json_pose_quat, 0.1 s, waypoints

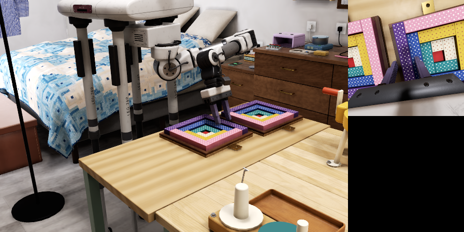R 603 -93 904, 34 -4 -94, -11 -99 0, 46. Camera 1337 -1129 1391, -64 68 -35, 74 68 -4
{"arm": {"position": [0.603, -0.093, 0.904], "rotation": [0.012, 0.983, -0.055, 0.174], "gripper": 0.046}}

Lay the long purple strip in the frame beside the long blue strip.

{"arm": {"position": [0.602, -0.092, 0.956], "rotation": [0.012, 0.983, -0.056, 0.173]}}
